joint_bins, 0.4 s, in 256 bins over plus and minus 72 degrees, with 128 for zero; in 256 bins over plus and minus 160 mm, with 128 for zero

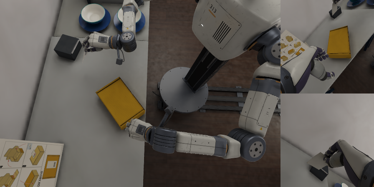R joints 41 46 -57 114 -23 -96 81, 605 -319 986, 52 -45 -73, 59 -42 69, 0, tips 15 41 123, 20 52 125, 5 53 125, -12 48 121, -27 49 109. L joints 61 38 -51 88 79 -78 -15, 590 154 971, -13 2 -99, -55 83 9, 59, tips 15 -10 125, 21 -84 125, 4 -84 126, -13 -85 122, -27 -84 111. Torso joints 708. Base. Camera 662 229 1728, -19 -26 -95, -83 55 1

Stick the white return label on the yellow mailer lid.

135 117 127 130 145 136 114 0 128 128 128 128 127 128 128 127 128 128 128 128 128 128 128 128 128 128 128 128 128 128 158 128 128 128 128 128 128 128 128 128 128 128 128 128 128 128 128 128 128 128
